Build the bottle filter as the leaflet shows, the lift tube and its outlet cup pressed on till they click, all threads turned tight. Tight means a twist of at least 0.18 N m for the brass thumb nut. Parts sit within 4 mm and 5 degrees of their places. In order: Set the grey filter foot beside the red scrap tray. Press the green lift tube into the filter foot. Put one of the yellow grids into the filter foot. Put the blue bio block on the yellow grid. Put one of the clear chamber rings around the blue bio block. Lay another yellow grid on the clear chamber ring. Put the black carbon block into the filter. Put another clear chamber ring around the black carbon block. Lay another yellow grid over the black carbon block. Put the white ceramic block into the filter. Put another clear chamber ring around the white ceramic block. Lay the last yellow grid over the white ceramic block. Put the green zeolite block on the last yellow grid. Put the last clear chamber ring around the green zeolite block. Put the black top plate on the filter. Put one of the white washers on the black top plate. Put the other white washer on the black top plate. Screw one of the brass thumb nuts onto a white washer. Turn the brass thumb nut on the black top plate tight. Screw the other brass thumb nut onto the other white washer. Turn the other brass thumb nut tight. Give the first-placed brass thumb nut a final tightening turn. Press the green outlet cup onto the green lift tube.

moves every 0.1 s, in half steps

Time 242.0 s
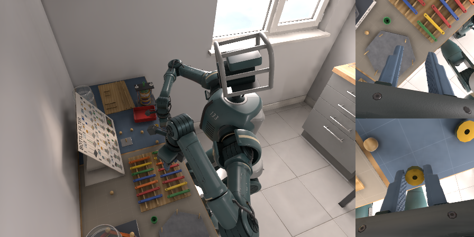C544 R479733472498600499481501598025e498671545 L494661362486598511563500578033e540647305

R469438579500496500500
R466438584500496500500
R464440585502496499500
R464440585502494499500
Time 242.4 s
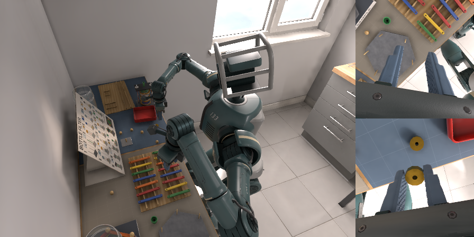C544 R472720489498600499478500598025e509666555 L494661362486598511563500578033e540647305

R465438587500494500500
R467440586501496502500
R466440584501496502500e536482520
R464440583500496500500e527478513
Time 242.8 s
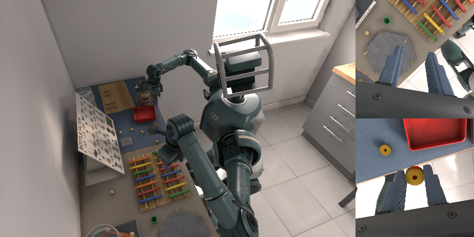C544 R465707507498600499475500597025e519663561 L494661362486598511563500578033e540647305

R464440583500496500500
R466442584502494499500
R466440584
R469444579501496502500
